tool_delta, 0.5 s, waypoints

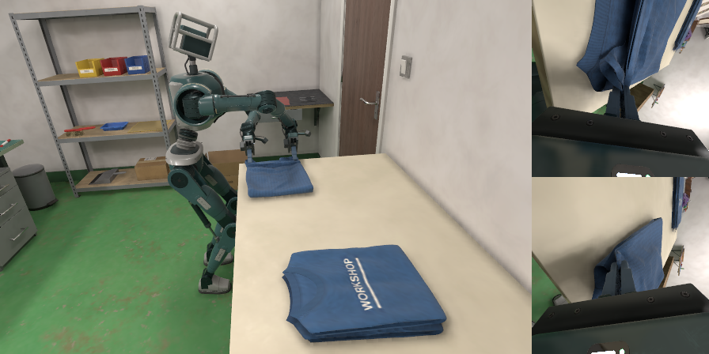R 108 631 1468, 4 57 -82, 2 -82 -57, 5. L -111 628 1452, 4 57 -82, 1 -82 -57, 4. Base. Camera 1467, -2 44 90, 100 6 0

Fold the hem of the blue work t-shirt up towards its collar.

R500502500500500500515 L499502500500500500508 B500500500
